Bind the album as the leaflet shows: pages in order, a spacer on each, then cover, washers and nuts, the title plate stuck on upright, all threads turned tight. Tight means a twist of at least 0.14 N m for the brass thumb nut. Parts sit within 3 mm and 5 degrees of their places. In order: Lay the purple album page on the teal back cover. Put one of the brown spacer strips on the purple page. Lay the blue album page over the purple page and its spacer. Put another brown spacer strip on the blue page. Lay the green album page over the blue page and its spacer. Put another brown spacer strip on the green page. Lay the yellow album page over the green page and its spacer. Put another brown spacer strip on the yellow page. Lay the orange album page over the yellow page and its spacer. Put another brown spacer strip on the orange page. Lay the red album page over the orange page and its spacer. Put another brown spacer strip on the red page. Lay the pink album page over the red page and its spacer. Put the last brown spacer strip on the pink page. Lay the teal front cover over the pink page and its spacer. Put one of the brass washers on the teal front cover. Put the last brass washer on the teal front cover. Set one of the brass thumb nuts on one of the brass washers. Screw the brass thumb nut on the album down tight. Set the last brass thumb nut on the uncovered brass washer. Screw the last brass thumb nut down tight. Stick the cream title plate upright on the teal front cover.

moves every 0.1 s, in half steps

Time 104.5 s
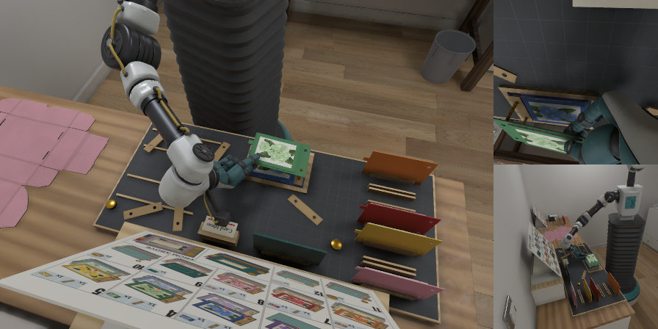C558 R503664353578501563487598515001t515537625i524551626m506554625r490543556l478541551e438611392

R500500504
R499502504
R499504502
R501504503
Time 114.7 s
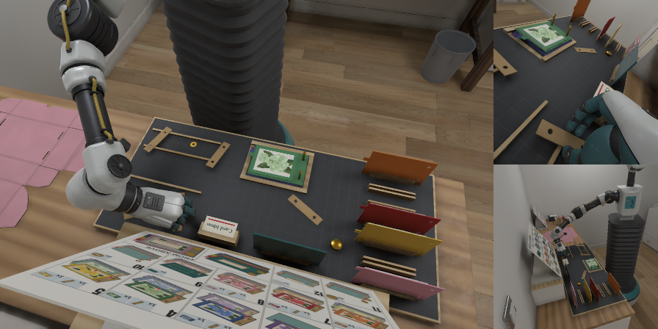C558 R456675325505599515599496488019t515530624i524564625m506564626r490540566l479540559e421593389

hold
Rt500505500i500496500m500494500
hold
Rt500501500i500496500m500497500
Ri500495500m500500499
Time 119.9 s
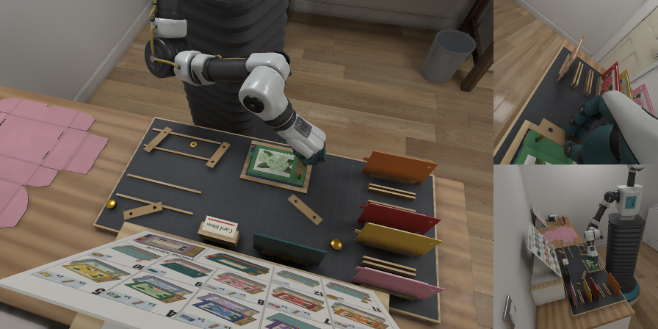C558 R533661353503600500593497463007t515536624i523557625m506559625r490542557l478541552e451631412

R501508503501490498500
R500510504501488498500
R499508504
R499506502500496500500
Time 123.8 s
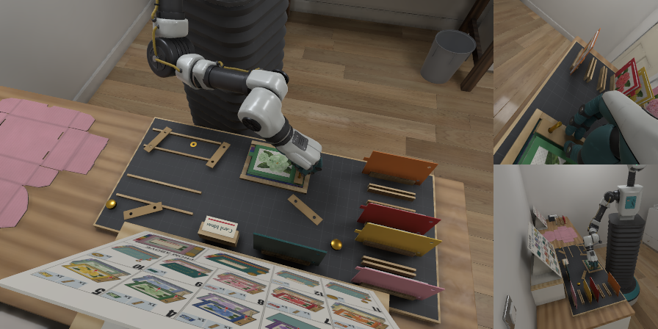C558 R533672353503600501595497470007t515536624i523557625m506559625r490542557l478541552e452632414

Rt500499500i500503500m500501499r500498503l501498502
Rt500494501i501507501m500504500r500499506l501497504
Rt500493501i501508501m500505501l500499504
Rm500504501r500500503l500500503
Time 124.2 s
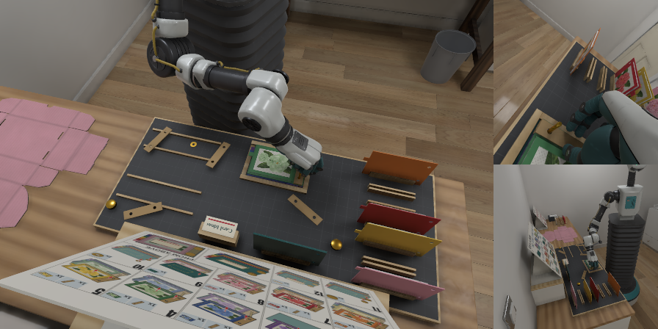C558 R533672353503600501595497470018t515531624i524564626m506563625r490541563l479539556e452632414

Ri500502500r500500502l500500502
Rr500500502l500500502
Rr500500502
R501494503r500500502l500500502
R501488503
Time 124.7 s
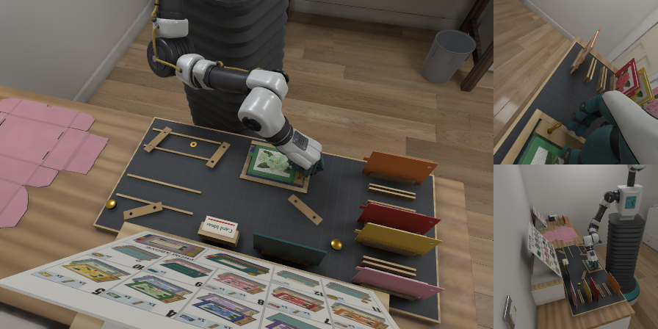C558 R533672353503600501595497470020t515529625i524565626m506564626r490541566l478539559e452632414

R502476501
R500460500
R499452502
R499452502
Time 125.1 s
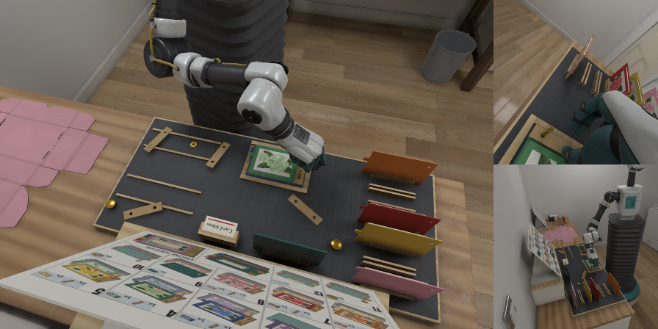C558 R533665353503600500595497470020t515529625i524565626m506564626r490541566l478539560e451631412

R501466503
R501480503
hold
hold
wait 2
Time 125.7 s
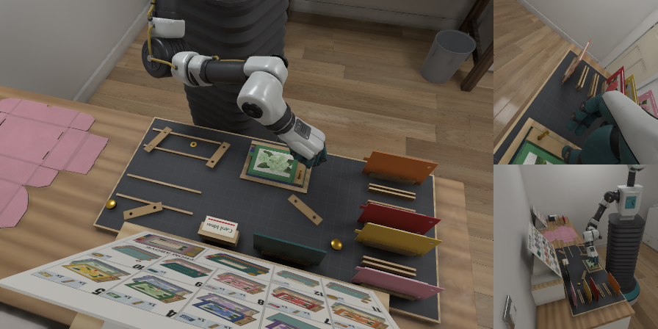C558 R533662353503600501595497470020t515529625i524565626m506564626r490541566l478539560e450630410

R505492493501508498500t500502500i500499500m500499500
R510488485502516494500t500501500
R516482474505526491500
R518478468506532489500
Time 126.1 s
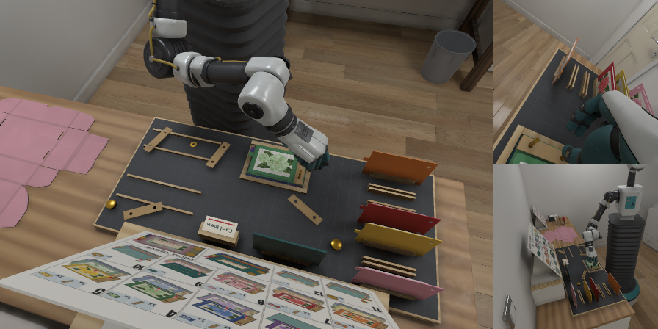C558 R535660350507600502592495461018t515530625i524564626m506564626r490541566l478539560e451630410

R522476465507536488500
R522478465507536486500
R522480465507536486500
R520482465506536485500
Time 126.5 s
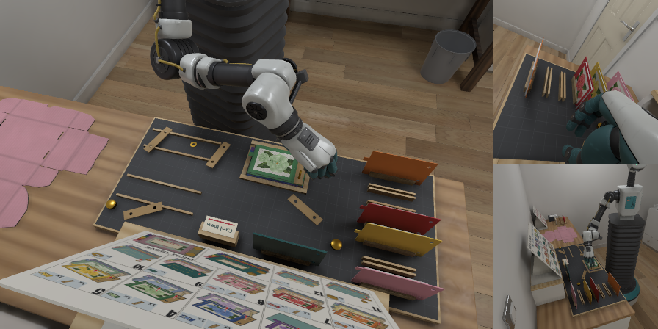C558 R540656342518598505577489438018t515530625i524564626m506564626r490541566l478539560e455630409

R520486465505538487500
R520486465507538488500
R520488465507538486500
R520488465507536486500
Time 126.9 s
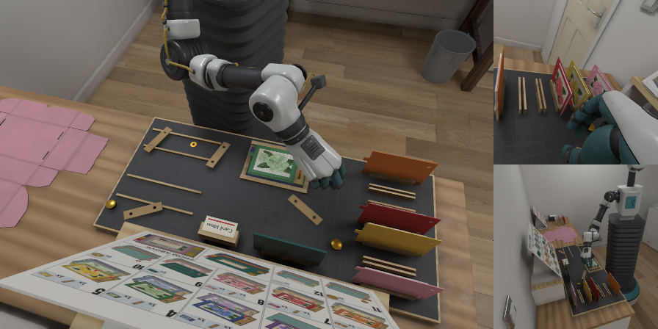C558 R544654335528596504558486420018t515530625i524564626m506564626r490541566l478539560e461631409

R519490467507536486500
R519486467507536486500
R519486467506538485500
R520482465506536485500
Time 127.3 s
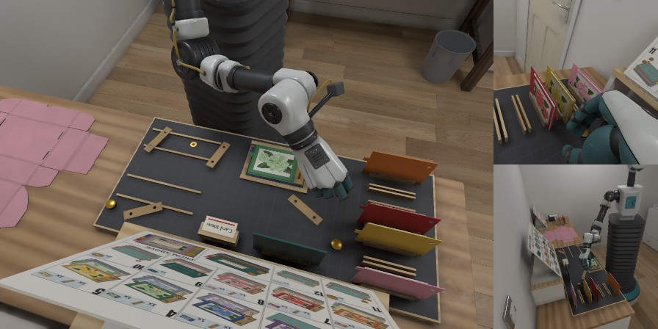C558 R548652328538593501535486408018t515530625i524564626m506563626r490541566l478539560e468631409

R519482467505536487500
R519480467505536487500
R521482467507538486500
R519486467507538486500
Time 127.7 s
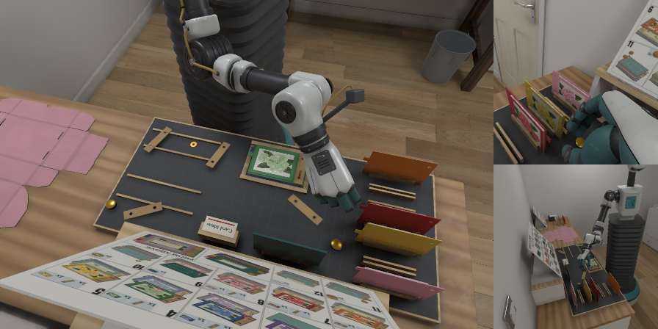C558 R551649321545589496514488402018t515530625i524564626m506563626r490541566l478539560e476629408

R519490467507538486500
R518494468506536485500
R520498469506536485500
R519502471507534488500
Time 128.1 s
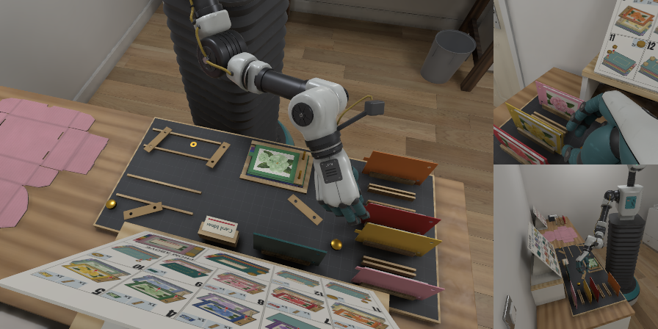C558 R556649313552584487486494401018t515530625i524564626m506563626r490541566l478539560e485627408

R515506476506530489500
R511504481504522491500
R507502492502512494500
hold
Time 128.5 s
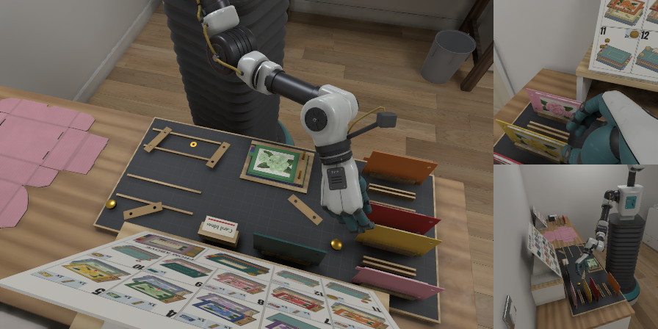C558 R558650309555582483473498404018t515530625i524564626m506563626r490541566l478539560e491624407

R499496502500502500500
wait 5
R499496504
hold
hold
R503502503498500499500
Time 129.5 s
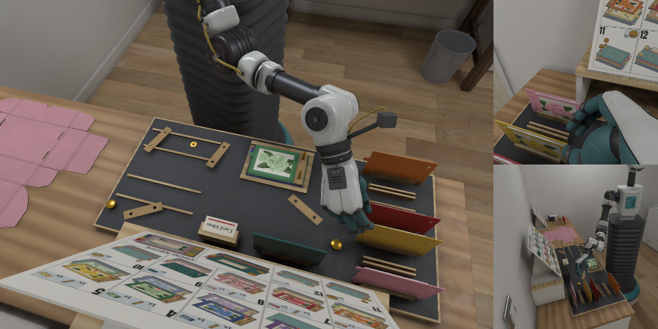C558 R558650309554582482472498404018t515530625i524564626m506563626r490541566l478539560e491624407

R507510503
R516522502
R520526497497500501500
R523530496
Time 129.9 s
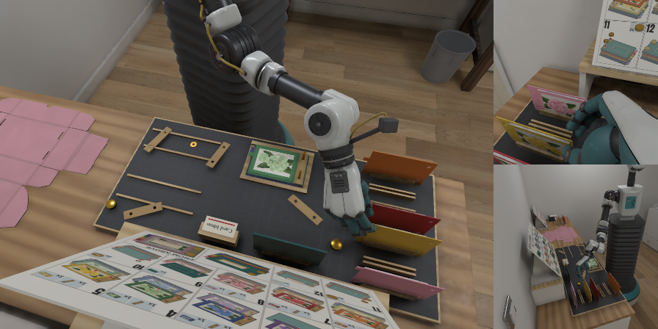C558 R560653309555582482472497404018t515530625i524564626m506563626r490541566l478539560e494623407

R523528496
R518522498
R513516499
hold
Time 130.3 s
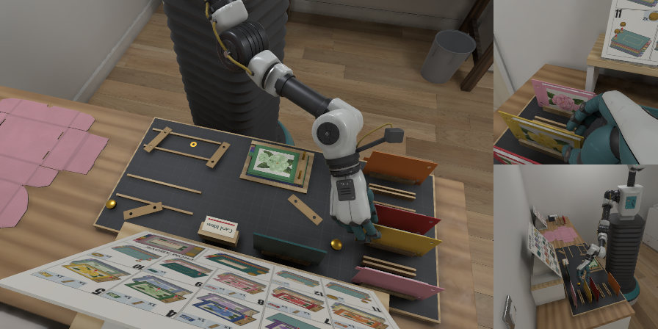C558 R564660307554582481472496404018t515530625i524564626m506563626r490541566l478539560e498620406

hold
hold
Rt500505500i500494500m500494500
hold
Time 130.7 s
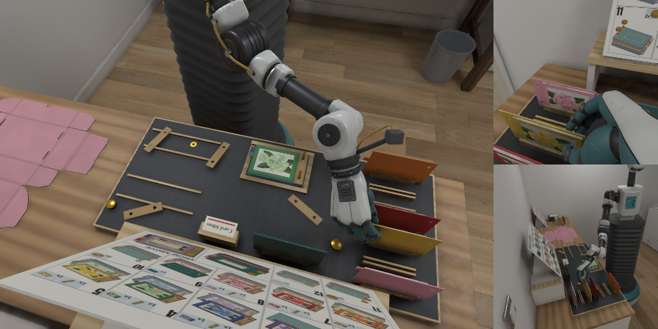C558 R564660307554582481472496404016t515531625i524562626m506562626r490541566l478539560e498620406

Rt500505500i500494500m500494500
Rt499505500i500494500m500494500
Rt499505500i500494500m500494500
Rt500505500i500494500m500496500
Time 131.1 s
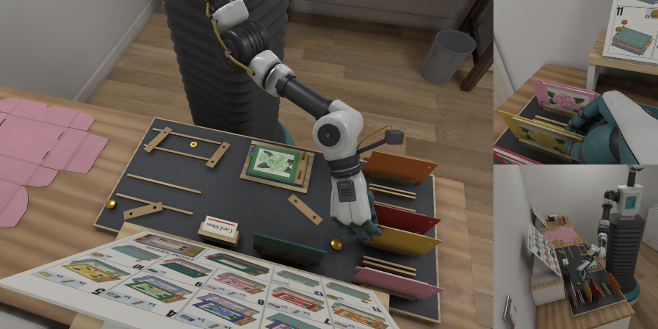C558 R564660307554582481472496404002t515537625i524555626m506555627r490541566l478539560e498620406

Rt500502499i499497499m500498499
Rt501507498i499496498m500496498r500500499l501500499
Rt501511496i498494497m500494496r500500497l501500497
Rt501513495i499494497m500493496
Ri499495497m499494497r500500497l501500497
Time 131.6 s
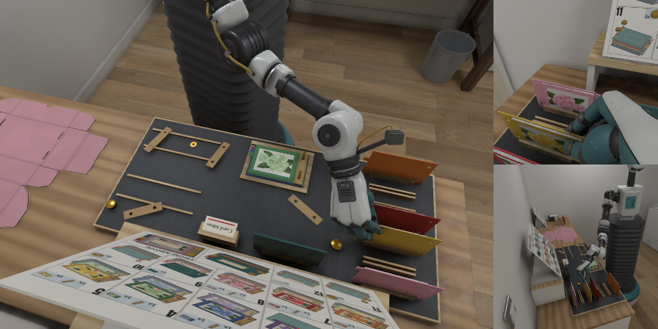C558 R564660307554582481472496404000t515538625i524552626m507553625r490541563l479539557e498620406

Ri499495497r500500497l501500497
Ri498495497r500500497
R500492504499498497500t501512496i498496497m500495497r500500497l500500498
R500484506498498495500m500496498r500500497l500500498
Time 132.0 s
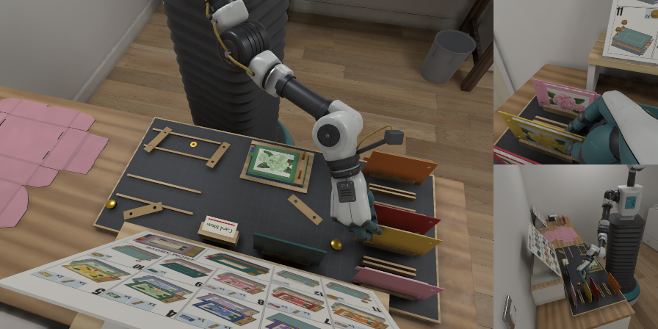C558 R564660307555581481473496404001t515538624i523554626m506554626r490540560l479539554e498620406

R500472506496500492500t502511497i499495497l500500498
R499456504497500490500t502510497r500501498l500501498
R497450503497500490500t501509497
R497452503r499501498
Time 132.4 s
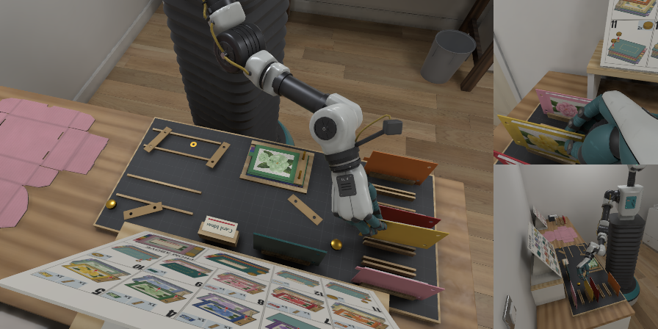C558 R565654307559578480472496404001t515538624i524554626m506554626r491541558l479540552e495622407

R499464502
Rr499501499l500501499
hold
R499494502
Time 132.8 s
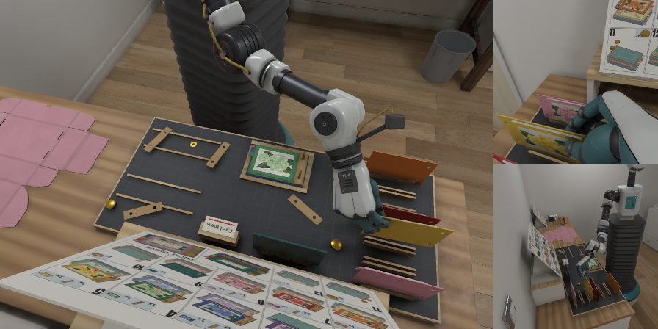C558 R565650307560578480472496404001t515538624i524554626m506554626r490542556l478541551e495622406

hold
R497492501501500498500
R497484497507500498500
R495468490516500497500
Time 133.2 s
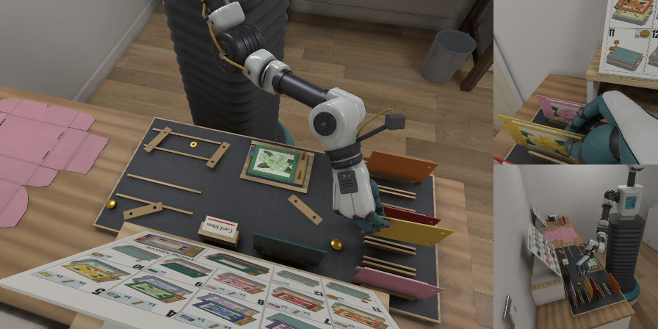C558 R564648307560578482472499404001t515538624i524554626m506554626r490542556l478541551e495621406

R497450486527500497500
R494442487534496496500
R494438493536494494500
R492444504539490493500
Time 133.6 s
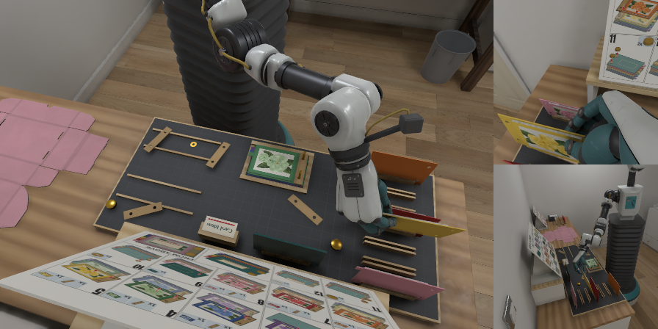C558 R563639305563577500475521405001t515538624i524554626m506554626r490542556l478541551e496613398

R491452512538488495500
R487460517538486495500
R481474523539488498500
R475484527539488498500
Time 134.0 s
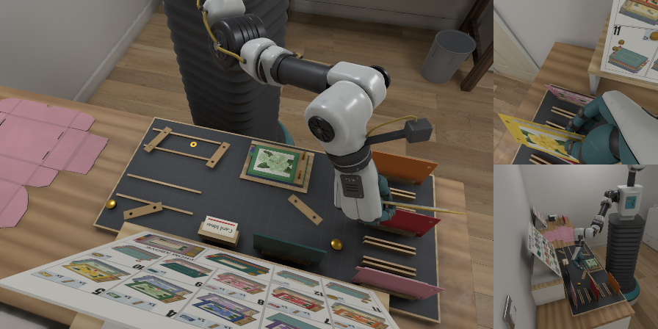C558 R561632309565572525483546413001t515538624i524554626m506554626r490542556l478541551e495605390

R469494531539490500500
R464502534539492500500
R456510537540494502500
R449514539540496502500
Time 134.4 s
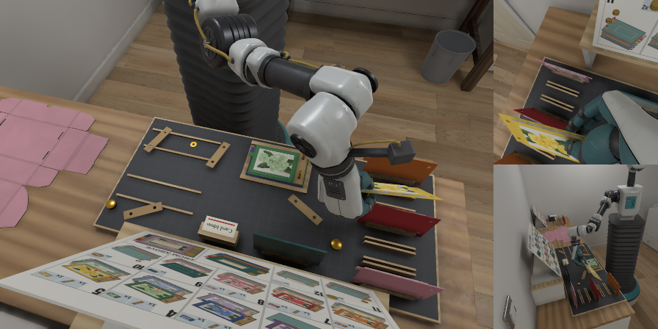C558 R554633316563562546487567427001t515538624i524554626m506554626r490542556l478541551e491601386

R443520543542498503500
R440520546542498503500
R435520548542498503500
R432522551540498500500
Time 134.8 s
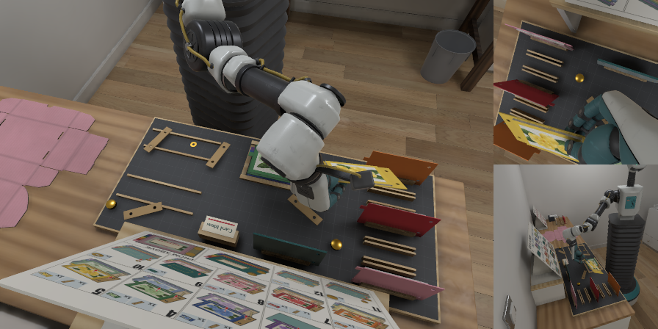C558 R542637325562548562487584447001t515538624i524554626m506554626r490542556l478541551e483602383

R425526553539500500500
R419532557539500498500
R416538558540504496500
R414546560540508496500
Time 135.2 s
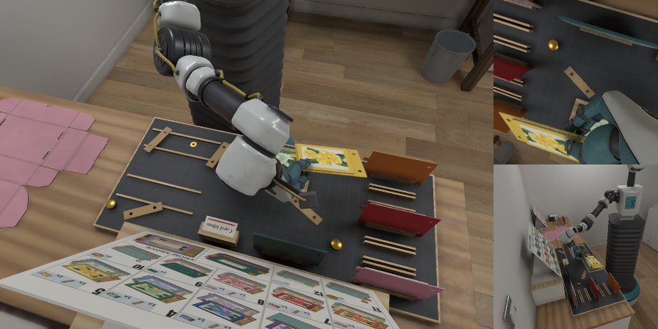C558 R527644336564529571488595471001t515538624i524554626m506554626r490542556l478541551e467607384

R412552557536512494500
R412556559533516491500
R415554562529518490500
R417552563528520489500
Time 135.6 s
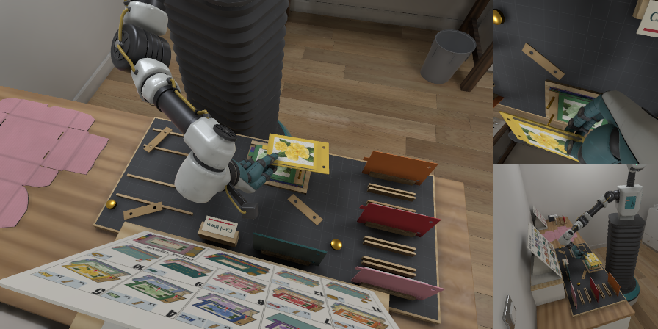C558 R511654347572510568492599494001t515538624i524554626m506554626r490542556l478541551e444609388

R432540556523518489500
R447530544518516492500
R471514526
hold
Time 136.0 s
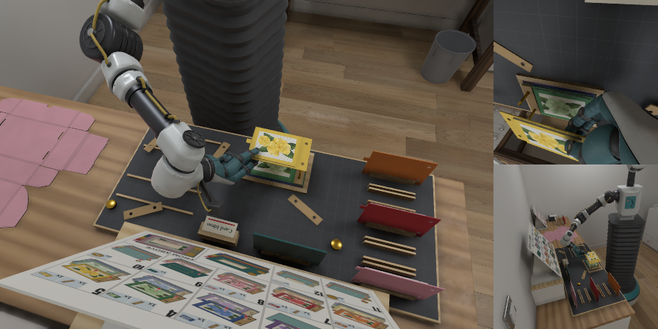C558 R503659354578500562497600504001t515538624i524554626m506554626r490542556l478541551e429606392

R501500503500500500500
hold
R501498503
R499500502
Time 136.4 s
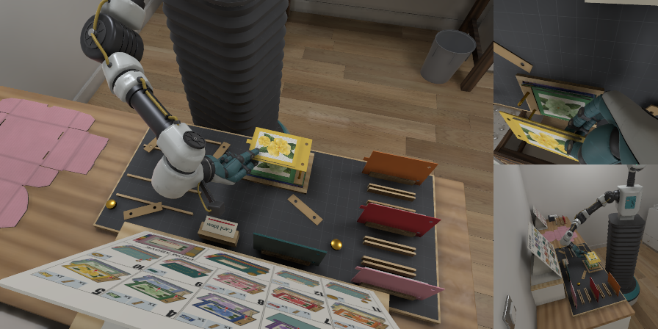C558 R503659354578500562497600505001t515538624i524554626m506554626r490542556l478541551e429606392

R499506504499500502500
R501514503497502503500
R501520503
R501520503497502503500
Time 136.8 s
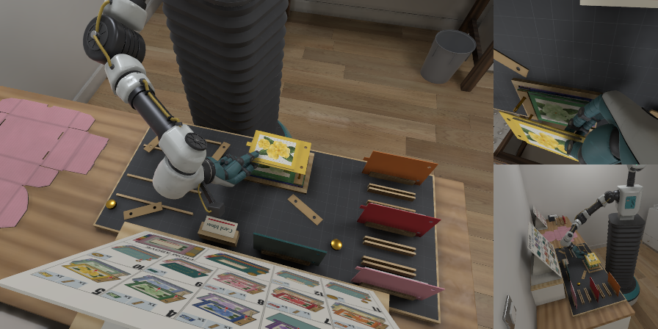C558 R503662354579502562495600503001t515538624i524554626m506554626r490542556l478541551e430607393

R499516502
R499510502497500501500
R501508503
R501506503
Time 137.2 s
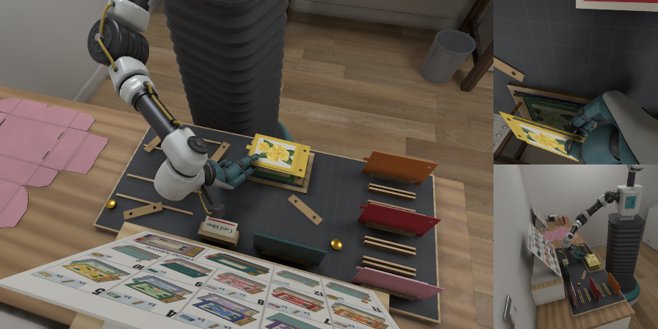C558 R502665354579503562495600502001t515538624i524554626m506554626r490542556l478541551e431609393

R501506503
hold
R501500503
hold
hold
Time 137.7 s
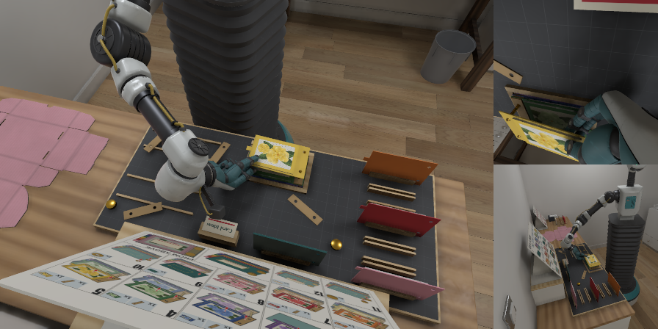C558 R502667354579503562495600502001t515538624i524554626m506554626r490542556l478541551e432610394

hold
hold
hold
R504496501
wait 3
R499498502
R499498502499502502500
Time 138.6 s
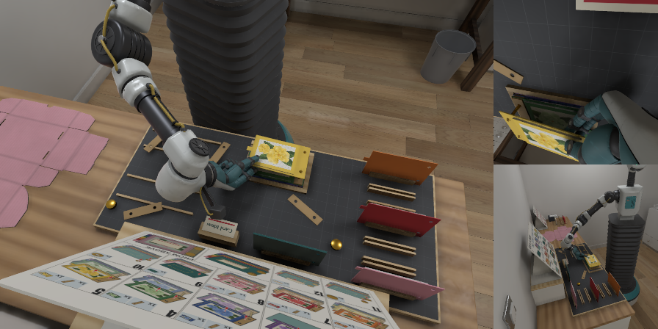C558 R503667353579503562495600502001t515538624i524554626m506554626r490542556l478541551e433610394

R499500502498502506500
R501500503497500507500
hold
hold
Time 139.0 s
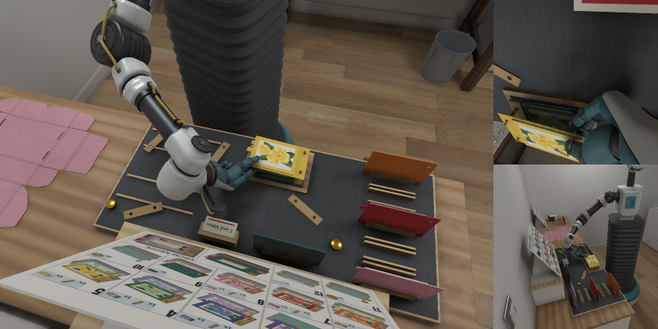C558 R503667353579506561491600501001t515538624i524554626m506554626r490542556l478541551e432610394

R501496503499500502500
hold
R499496502
hold
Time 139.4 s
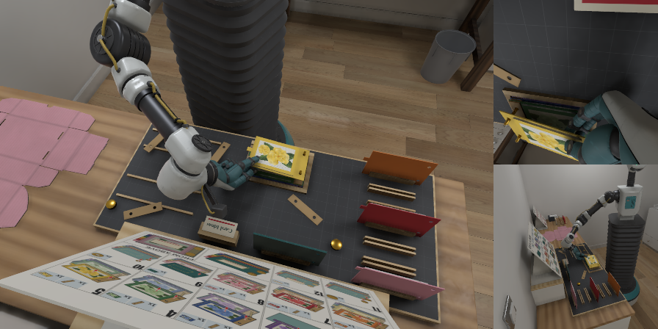C558 R503667353579507561490600501001t515538624i524554626m506554626r490542556l478541551e432610394

hold
R501498503501500503500
R503498503500500506500
R505498504498500510500
R506498502498500512500
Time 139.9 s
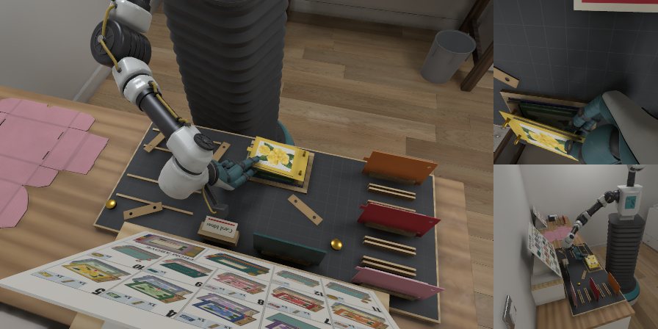C558 R503668354578510561487599501001t515538624i524554626m506554626r490542556l478541551e432610394

R502498501498500510500
Rt500510497i499496499m500497499r500501499l500501500
hold
hold
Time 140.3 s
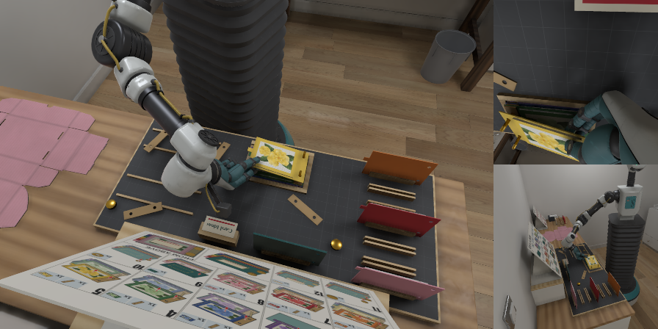C558 R503668353578514561482598500001t515538624i524554626m506554626r490543556l478542551e433610394

R501496503495500507500t500505498i500497499m500498499
R502498505491500514500t500499500i500500499m500499500r500499500l500499500
R502498505483500522500t500498500i500502500m500502500
R500498506479500526500t500496500i500505500m500504500
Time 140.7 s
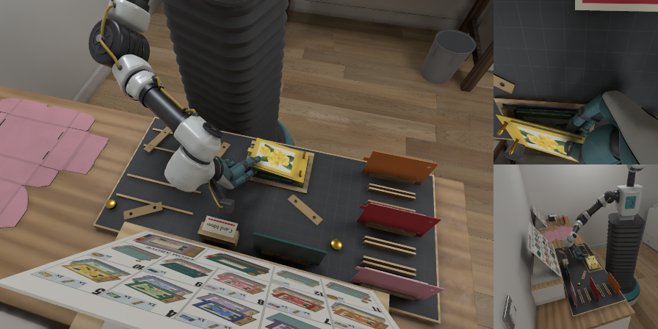C558 R503669354576523560475597495004t514536625i524555626m506555626r490542556l478541551e431610395

R497496507477500528500t500495500i500507500m500507499r500499502l501500501
R492498510477500528500t500497500r500499503l501497503
R484498509481500523500i500503500r500499507l501498505
R477498511485500518500m500501500l500499503
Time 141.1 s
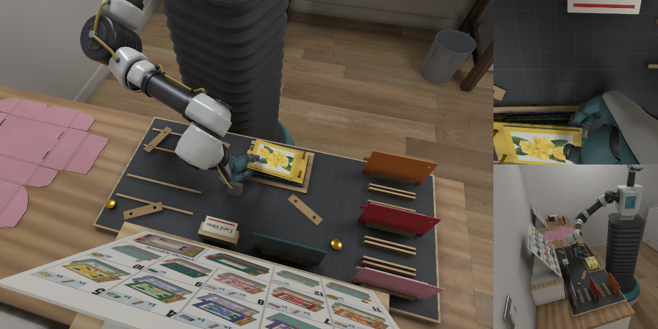C558 R501669355570545555458589481014t514533624i524561626m506562625r490540560l478539554e426608396

R472496513491500512500i500499500m500499500l501500502
R468490511493500508500r500500502l501500502
R467478507496500505500r500500502
R469468503r500500502l500500502
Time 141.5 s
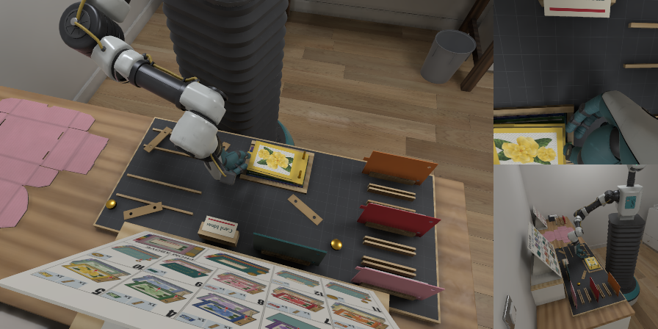C558 R495668356567552552452585476013t515533624i524561626m506561625r490540564l479539557e419600395

R476462502499500502500r500500502l500500502
R483464500
R493474502l500500502
R497488501
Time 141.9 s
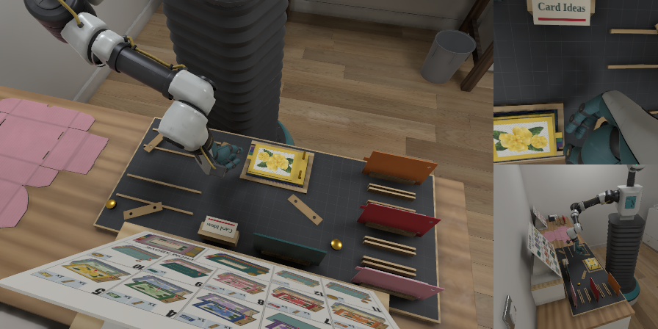C558 R491663356567553552452584476013t515533624i524560626m506561625r490540566l479539559e415584389

hold
hold
hold
B499501500
B494506497
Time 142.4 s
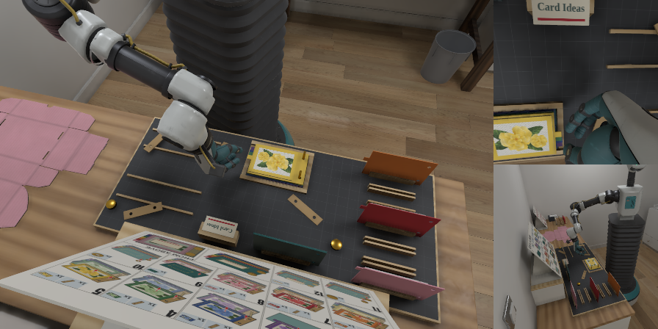C558 R491662356567553552452584476013t515533624i524560626m506561625r490540566l478539560e415583389

R501496503 B485515492
B476525486
B469532482
B467535481
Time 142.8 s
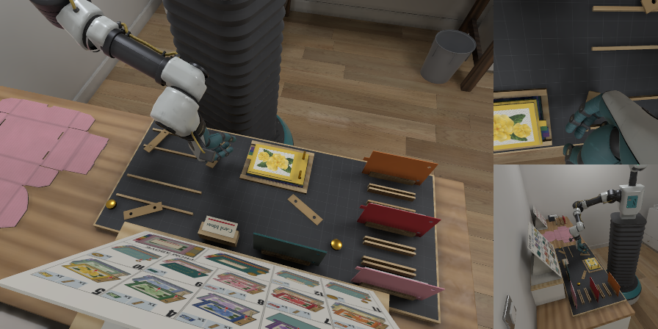C558 R486663368568553550451584478013t515533624i524560626m506561625r490540566l478539560e410582404

B469532483
B477524487
B488513493
hold
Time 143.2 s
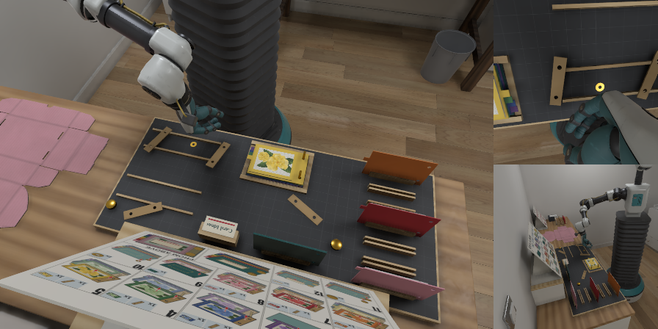C558 R478661385570553547450584479013t515533624i524560626m506561625r490540566l478539560e405584422

hold
hold
hold
hold
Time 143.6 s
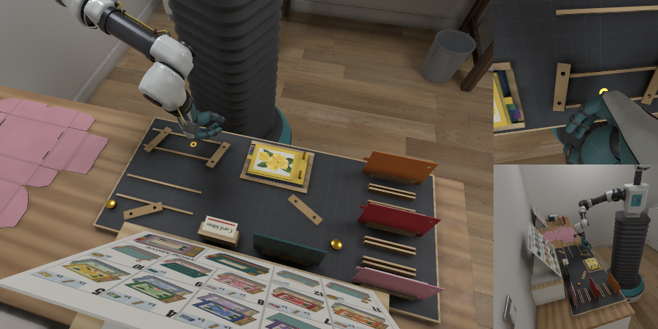C558 R479663382570553548450584480013t515533624i524560626m506561625r490540566l478539560e405583421

hold
hold
hold
hold
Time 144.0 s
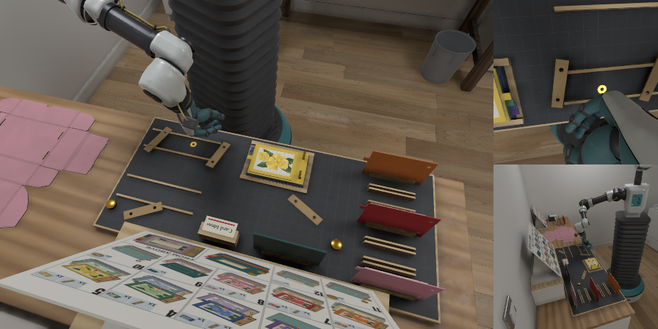C558 R479662383570553547450584480013t515533624i524560626m506561625r490540566l478539560e405583421

hold
R500496500t500499500i500501500m500501500
R493498491495494502500t500497500i500504500m500503500
R484502475489486502500
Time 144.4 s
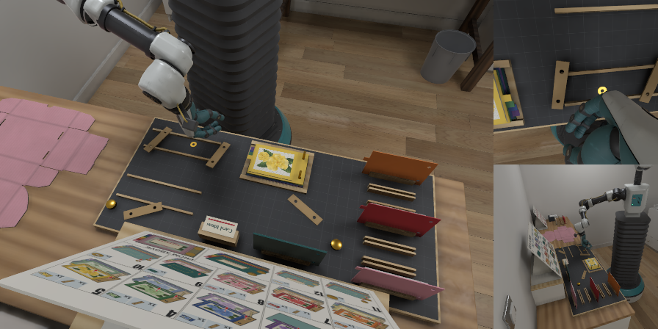C558 R479662383570553547450584479014t515532624i524561626m506561625r490540566l478539560e405584421

R471504457482476504500
R463506445476472506500
R457506439474468507500
R457506439474468507500
